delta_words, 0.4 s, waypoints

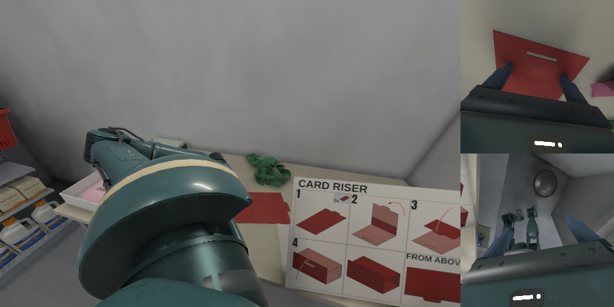R 374 202 -210, 0 100 0, 36 0 -93, 110. L -23 514 441, 12 99 0, -1 0 100, 96. Base. Head 69 31. Camera 530, 0 52 85, 100 0 0

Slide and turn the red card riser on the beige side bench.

R away 1 tipaway 0 L left 21 up 22 near 10 ccw 3 tipleft 1 open 1 B500500500
